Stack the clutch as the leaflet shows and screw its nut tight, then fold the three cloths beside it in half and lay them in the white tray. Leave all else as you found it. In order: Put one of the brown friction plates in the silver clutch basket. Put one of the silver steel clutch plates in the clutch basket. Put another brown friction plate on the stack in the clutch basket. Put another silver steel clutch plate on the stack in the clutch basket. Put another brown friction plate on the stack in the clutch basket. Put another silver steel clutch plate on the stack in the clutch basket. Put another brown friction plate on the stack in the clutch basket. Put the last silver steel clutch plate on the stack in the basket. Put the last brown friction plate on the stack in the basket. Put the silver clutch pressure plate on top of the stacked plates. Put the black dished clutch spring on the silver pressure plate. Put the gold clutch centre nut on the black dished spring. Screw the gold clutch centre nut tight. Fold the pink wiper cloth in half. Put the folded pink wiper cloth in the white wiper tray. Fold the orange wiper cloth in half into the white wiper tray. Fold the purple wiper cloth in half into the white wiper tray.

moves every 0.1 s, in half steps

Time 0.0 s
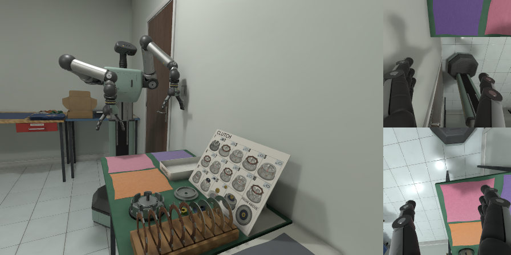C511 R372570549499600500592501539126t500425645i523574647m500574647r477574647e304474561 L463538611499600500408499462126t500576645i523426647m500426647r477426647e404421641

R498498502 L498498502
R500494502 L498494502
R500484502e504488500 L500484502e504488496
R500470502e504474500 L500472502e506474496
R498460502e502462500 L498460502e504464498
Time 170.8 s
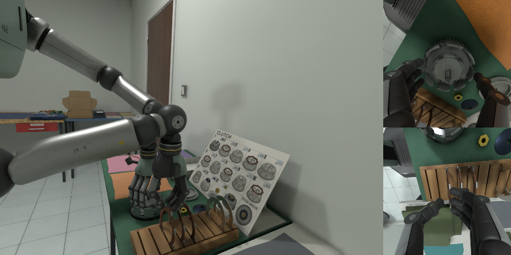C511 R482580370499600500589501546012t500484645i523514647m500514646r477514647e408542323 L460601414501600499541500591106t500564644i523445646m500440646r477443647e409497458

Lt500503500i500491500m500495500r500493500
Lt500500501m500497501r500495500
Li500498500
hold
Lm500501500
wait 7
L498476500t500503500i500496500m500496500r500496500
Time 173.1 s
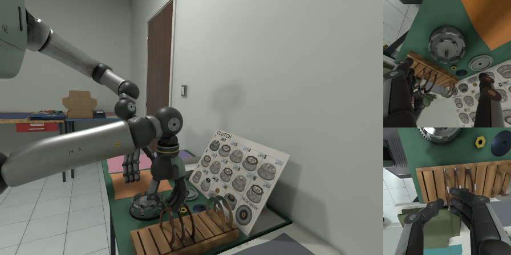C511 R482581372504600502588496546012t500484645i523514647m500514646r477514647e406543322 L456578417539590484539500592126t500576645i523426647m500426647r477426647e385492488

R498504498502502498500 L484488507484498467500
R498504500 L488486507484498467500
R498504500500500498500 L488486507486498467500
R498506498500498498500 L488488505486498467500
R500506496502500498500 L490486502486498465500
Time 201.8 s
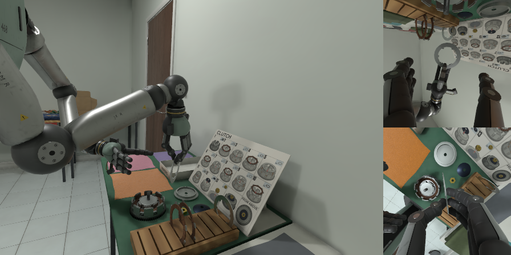C511 R485559408505599516596500471000t500491644i523506647m500507646r477507646e423535340 L450569421595510471529500596126t500576645i523426646m500426647r477426647e343515486

R498498498
hold
hold
hold
L517498489
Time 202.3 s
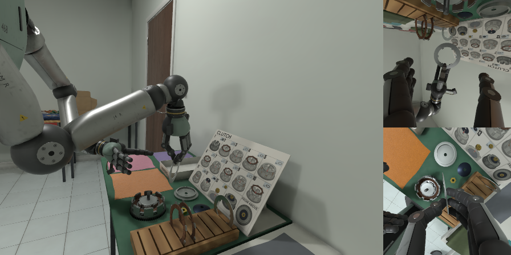C511 R485559408505598517596500470000t500491644i523506647m500507646r477507646e423536340 L450569421595510471529500596126t500576645i523426646m500426647r477426647e343515486

L537500482498498502500e533512488
L555500475498496502500e545516480
L565502473e549520472
L571502471500496502500e553520469
L569504473
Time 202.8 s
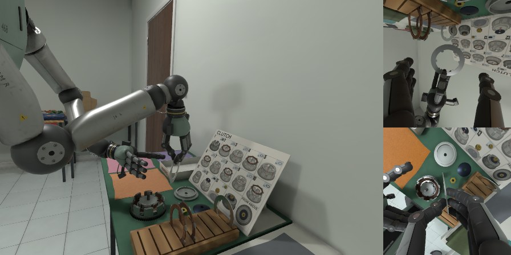C511 R485559408505598517596500470000t500491644i523506647m500507646r477507646e423535340 L465570415596511473527502596126t500576645i523426646m500426647r477426647e354520480

L569502475
L565504477
L553504483
L533504488
L514500495
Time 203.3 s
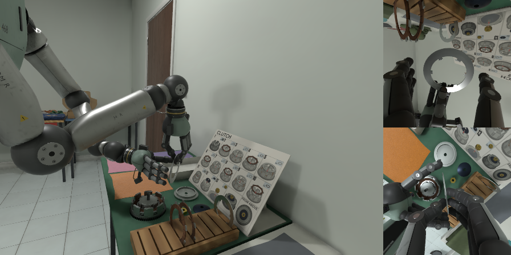C511 R485559407505598517596500471000t500491644i523506647m500507646r477507646e423536340 L481572411596512474526502596126t500576645i523426646m500426647r477426647e365523472

hold
L498498500500500500500
hold
hold
L500500498498498498500t500496500i500504500m500504500r500504500
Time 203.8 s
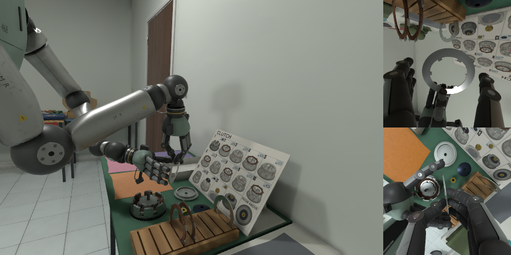C511 R485559407505598517596500470000t500491644i523506647m500507646r477507646e423536340 L482572411596512474526502596126t500576645i523426646m500426647r477426647e366523472

R498498498 L500500500t500493500i500507500m500507500r500507500
Lt500490500i500510500m500510500r500510500
Lt500490500i500510500m500510500r500510500
Lt500491500i500511500m500511500r500511500
Lt500493500i500510500m500511500r500511500
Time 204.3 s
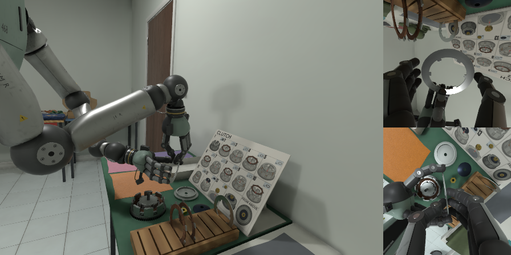C511 R484559408505598517596500471000t500491644i523506647m500507646r477507646e423536340 L482572411596511474525503597107t500564646i523440647m500439647r477439647e366524471

Lt500494499i500504500m500503500r500504500
Lt500506500i500504500m500498500r500504500
Lt500501500i500499500m500501500r500499500
Lt500497501i500502500m500504500r500502500
Lt500494501
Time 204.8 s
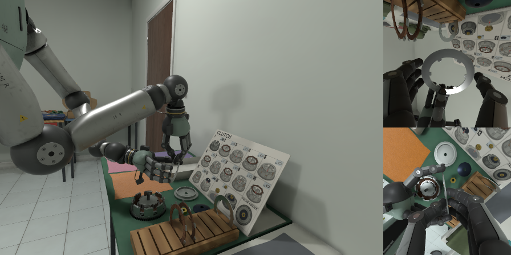C511 R485559407505598517596500470000t500491644i523506647m500507646r477507646e423536340 L482572411596511474525503597105t500565646i523445647m500441647r477445647e366524471

Lt500492501i500505500m500506500r500505500
Li500505500m500507500r500505500
Lt500492500r500505500
Lm500507500
Lt500492501m500507501
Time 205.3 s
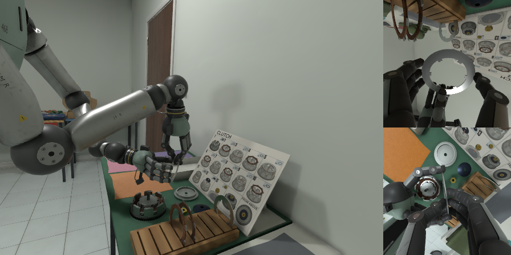C511 R485559408505598517596500470000t500491644i523506647m500507646r477507646e423536340 L482572411596511474525503597102t500563645i523447647m500443646r477447647e366524471

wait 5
L500496500
hold
hold
hold
Rt500505498i500497498m500498499r500497499
Rt500499500i500499500m500499500r500499500
Ri500501500m500501500r500501500
Rt500499500i500501500m500501500
Ri500501500m500502500r500502500
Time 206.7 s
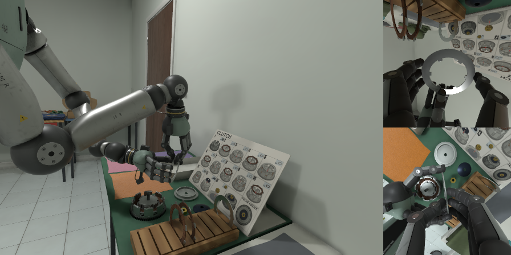C511 R485559408505598517596500470001t500490645i523507647m500508646r477508646e423536340 L482572411596511474525503597102t500563645i523447647m500443646r477447647e366524471

Rt500499500i500502500
Rt500495500i500505500m500505500r500505500 L498498498
Rt500491500i500509500m500508500r500508500
Rt500493500r500507500
hold
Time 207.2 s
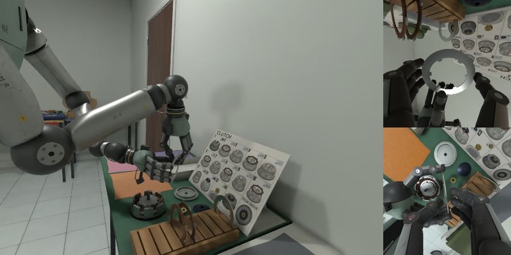C511 R484559407505598517596500471015t500483645i523515647m500515646r477516646e423536340 L482571411596511474525503597102t500563645i523447647m500443646r477447647e366523471

hold
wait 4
R498494498
R498488496
R498482494
R498476494
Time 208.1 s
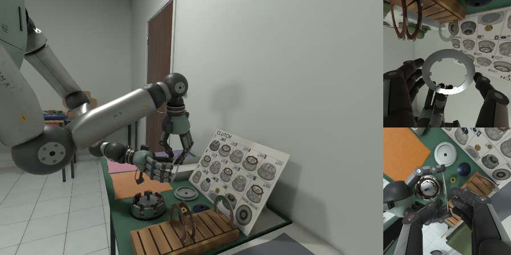C511 R484557407505598517596500471017t500482645i523517647m500517647r477517647e424535340 L482572411596511474525503597102t500563645i523447647m500443646r477447647e366524471

R498472494
R498478494
hold
R498496498
hold
hold
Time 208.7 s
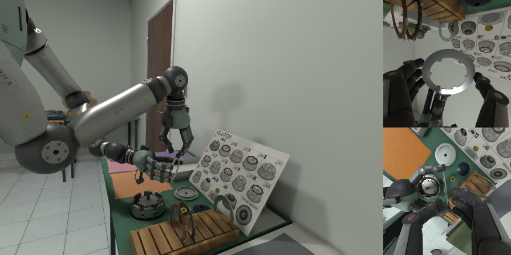C511 R484553406505598517596500470017t500482645i523517647m500517647r477517647e425535340 L482572411596511474525503597102t500563645i523447647m500443646r477447647e366524471

R502500490502496498500i500499500 L494498500502502508500
R507502482502490498500t500504499i500497499m500498500r500498500 L490498500505504516500
R511504473502486500500t500501500i500498500m500499500r500499500 L488498503509504522500
R511508469502484500500t500502500 L486500503511506525500
R510508467502482500500t500505498i500497499m500497499r500497499 L484502503511508529500
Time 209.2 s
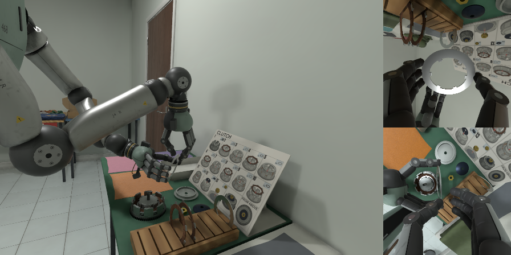C511 R487554401504598519598500480015t500483645i523515647m500516647r477516646e423536339 L480572412592527472528501596102t500563645i523447647m500443646r477447647e365518478

R511508469502482500500t500501500i500499500m500499500r500499500 L484502503511508529500
R511510469502482500500t500503499i500498499m500498499r500498499 L484502503511506529500
R511510469502482500500t500498501i500501500m500500501r500500501 L484504501511506529500e521460525
R509510470502482500500 L484504501511506529500e525460521
R509512470500482500500 L484504501511506529500e527466515
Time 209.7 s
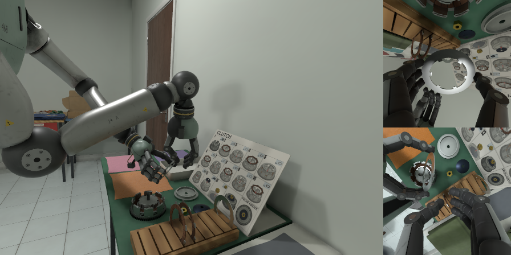C511 R490557394500598521600500498012t500485644i523514646m500514647r477515647e419537339 L475574412579554471534500594102t500563645i523447647m500443646r477447647e369507486

R507514472500482500500 L484506501511506529500e530472509
R505514472500482500500 L484508501511504529500e534474502
R505514474500480498500 L484508501511502529500
R505514476500482498500 L482508501511502529500
R501514476496482498500 L482508501513502529500
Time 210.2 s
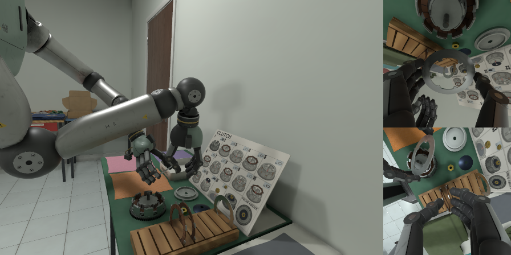C511 R492561387497598521599500516013t500484645i523514646m500514647r477515647e418537339 L471577413560576476537501593102t500563645i523447647m500443646r477447647e378501487

R499512476494482498500 L484506499513502529500
R499512476494484498500 L482508499514502531500
R497512478492484496500 L482508499514502531500
R495512480490484496500 L482508499513502529500
R495512482490486496500 L482508499513502529500
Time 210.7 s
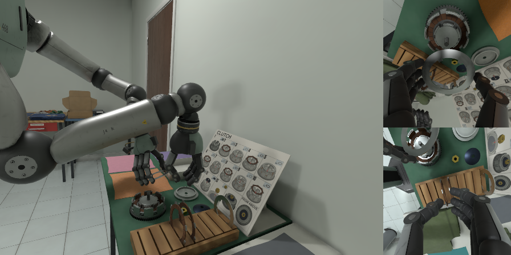C511 R492565381497599513595499531013t500484645i523514646m500514647r477515647e418538335 L466580414536592485538500592102t500563645i523447647m500443646r477447647e392497480

R495514482490486496500 L482510497514502531500
R495516482490486496500 L484512499514502531500
R495520482490486494500 L482518499513502529500
R493528484490486494500 L482526499513500527500e553482445
R493538488492490498500 L486548499509500522500e544486450
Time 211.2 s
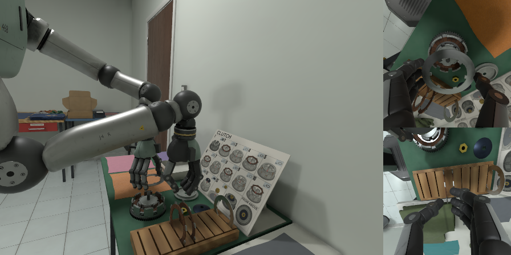C511 R491571376500600502590499544013t500484645i523514646m500514647r477515647e417540329 L461585414509600496540500592102t500563645i523447647m500443646r477447647e406494466

R496542492496494498500 L492564500507500514500
R496536496 L494558500504500508500
R496524500 L496540500
R496510500 L498518500
L496506500
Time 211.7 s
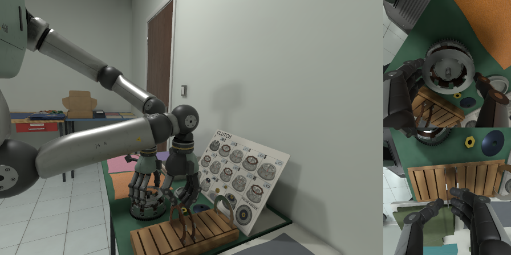C511 R491580375500600500589500546013t500484645i523514646m500514647r477515647e415540327 L460598414501600500540500592102t500563645i523447647m500443646r477447647e409497459

R498498500
hold
hold
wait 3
R498496502
hold
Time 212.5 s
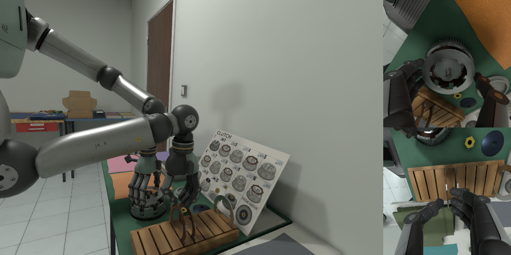C511 R491579375501600500589499546013t500484645i523514646m500514647r477515647e415540327 L460598414502600499540500592102t500563645i523447647m500443646r477447647e409497459

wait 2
L498500498
L498502498
L498502500
L498504500498502498500
L498504500
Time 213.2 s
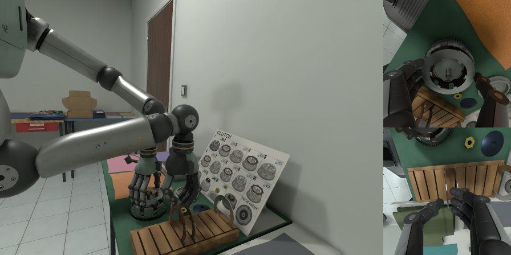C511 R491579375500600500589499546013t500484645i523514646m500514647r477515647e416540327 L460600414502600499540500591102t500563645i523447647m500443646r477447647e408497459

L498504500
L500502498
L498502498
hold
hold
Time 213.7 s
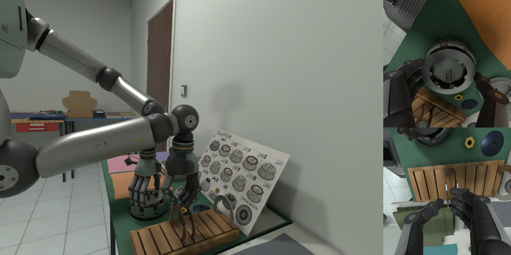C511 R491579375500600500589499546013t500484645i523514646m500514647r477515647e416540327 L460601414502600499541500591102t500563645i523447647m500443646r477447647e408498459

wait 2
Lt500493501i500502500m500505501r500503500
Lt500498500i500501500m500502500r500501500
Lt500501500i500499500m500499500r500499500
hold
Lt500501500i500499500m500499500r500499500
Lt500501500i500498500m500499500r500498500
Lt500502500i500495500m500497500r500495500
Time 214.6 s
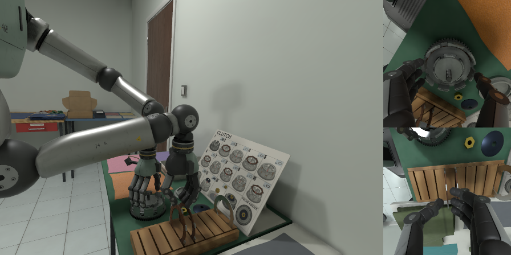C511 R491579375500600500589499546013t500484645i523514646m500514647r477515647e416540327 L460601414502600499541500591106t500565645i523446647m500441646r477445647e408498459

Lt500504500i500490500m500494500r500491500
Lt500502500r500492500
Lt500499500m500497500
hold
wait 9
R496500500 L498476500t500502500i500498500m500498500r500498500
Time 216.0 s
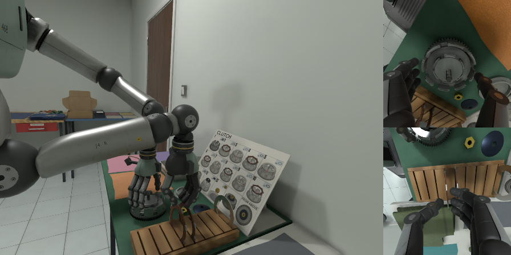C511 R491579375500600500589499546013t500484645i523514646m500514647r477515647e416540327 L460601414502600499541500591111t500566645i523437647m500436646r477437647e408498459

L498450500t500506500i500494500m500494500r500494500
R496500500500500498500 L496430502498500496500t500508501i500491500m500494501r500491500
R496502500 L492424504496500490500t500508500i500492500m500495501r500492500e494462544
R496502500502500498500 L488436509493498480500m500495500e475468561
R496502500502500496500 L484454509489498473500
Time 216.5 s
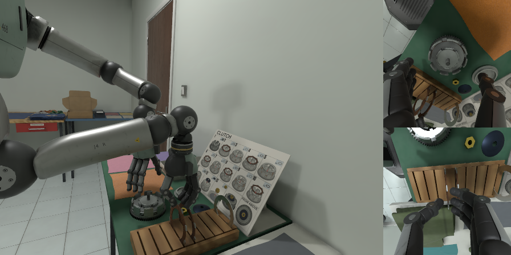C511 R490580375501600501589498546013t500484645i523514646m500514647r477515647e415541327 L459584414511599496540499592126t500574645i523426646m500428647r477426646e405490470

R494502500 L483470511485500471500
R494504500500500498500 L483478511484500469500
R496504500502500498500 L484482509484498467500
R498504498502500498500 L484484509484498467500
R498504498 L484486509486498467500
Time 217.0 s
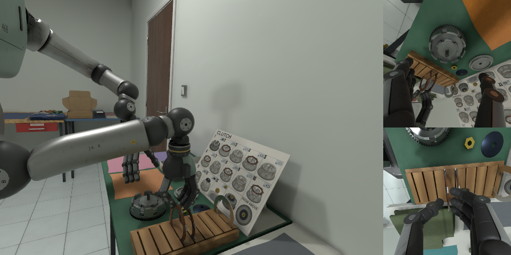C511 R490581375504600502589496546013t500484645i523514646m500514647r477515647e413541326 L456577417540590483539500592126t500575645i523426647m500426646r477426647e384492488

R498506498500500498500 L486486507486498467500
R498506498 L486486505486498467500
R498504498502500498500 L488486505486498467500
R498504498 L488486505486498467500
R498504498 L488486505486498465500
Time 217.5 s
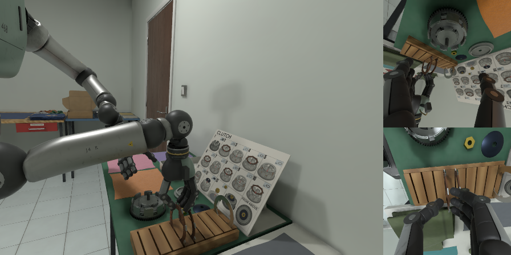C511 R489583375505600503588494546013t500484645i523514646m500514647r477515647e412541325 L453574419565572474537500593126t500575645i523426647m500426646r477426647e361497496

R498506498500500498500 L490488504486496465500
R498506498 L492488504486496465500
R500504496 L494490502486496465500
R500504496 L494490502486496465500
R498504498 L494492502488496465500e479530483
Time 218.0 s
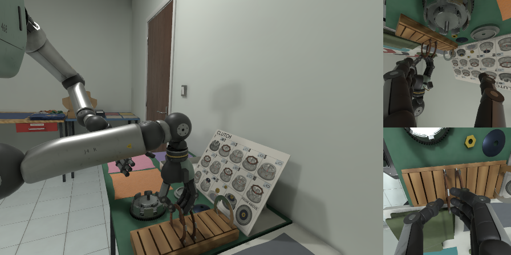C511 R489585375506600503588493546013t500484645i523514646m500514647r477515647e411541324 L451570420585544470534500594126t500575645i523426647m500426646r477426647e347503494

R496504498 L492494502488496467500e487532481
R496504498 L494496500488494467500
R496504496 L494498500488494467500
L496498498491496474500
R498500496 L498498498495498482500
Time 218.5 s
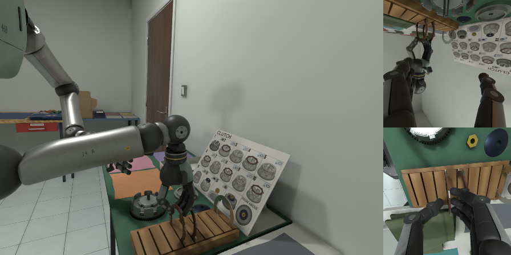C511 R489586375506600503588493546013t500484645i523514646m500514647r477515647e410542324 L450569421595514471530500596126t500575645i523426647m500426646r477426647e344513488

R500500498
L498500498
hold
hold
hold
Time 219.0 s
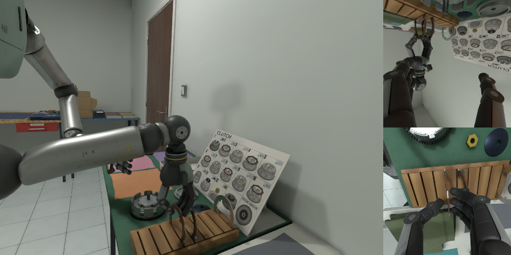C511 R489586375506600503588493546013t500484645i523514646m500514647r477515647e411542324 L450569421595511471529500596126t500575645i523426647m500426646r477426647e344514486

hold
hold
R498500496
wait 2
R500498498
hold
Rt500503500i500497500m500495499r500495499
Rt500504500i500496500m500494499r500494499
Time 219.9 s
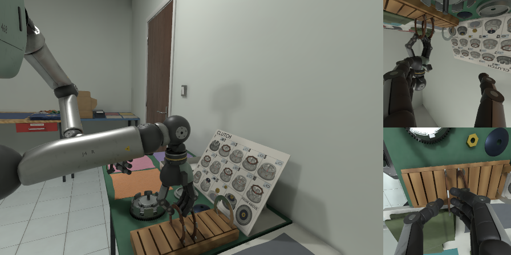C511 R489586375506600503588493546012t500484645i523514646m500514647r477514647e410542324 L450569421595511471529500596126t500575645i523426647m500426646r477426647e344514486

Rt500504500i500496500
Rt500504500i500496500m500495500r500495500
Rt500504500i500496500m500496500r500496500
Rt500504500i500496500m500496500r500496500
Rt500499500i500495500m500499500r500496500
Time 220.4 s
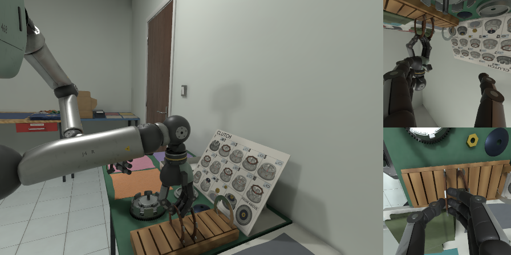C511 R489586375506600503588493546001t500489645i523508646m500507647r477507647e410542324 L450569421595511471529500596126t500575645i523426647m500426646r477426647e344514486

Rt500501500i500501500r500499500
Rt500505498i500499499m500498499r500498499
Rt500510496i500498498m500496498r500497498
Rt500511495i500496498m500495498r500495498
hold
Ri500496499m500494498r500494498
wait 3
